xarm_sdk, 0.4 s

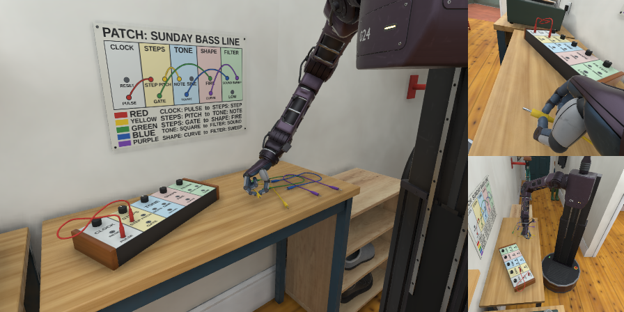R 249 -310 39, -3 47 -88, 100 5 0, 1, tips 15 27 90, 16 44 92, 5 38 53, -8 36 47, -18 35 42. Base. Camera 365 401 378, -7 -96 -28, -100 8 -2
arm.set_servo_cartesian([248.5, -309.9, 39.3, -179.8, -28.0, 93.1])
arm.set_gripper_position(11)
arm.move_thumb(14.8, 27.3, 90.4)
arm.move_index(15.7, 44.2, 92.0)
arm.move_middle(5.4, 37.5, 52.6)
arm.move_ring(-8.4, 35.8, 46.8)
arm.move_little(-18.1, 35.0, 42.5)
base.move(0.0, 0.0, 0.0)

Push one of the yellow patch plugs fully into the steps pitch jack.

arm.set_servo_cartesian([248.5, -309.6, 57.3, -179.9, -28.3, 93.2])
arm.set_gripper_position(0)
arm.move_thumb(16.0, 32.3, 88.4)
arm.move_index(16.7, 39.2, 89.0)
arm.move_middle(5.4, 37.5, 52.5)
arm.move_ring(-8.8, 35.4, 47.2)
arm.move_little(-17.8, 35.0, 42.4)
base.move(0.1, 0.0, 0.0)
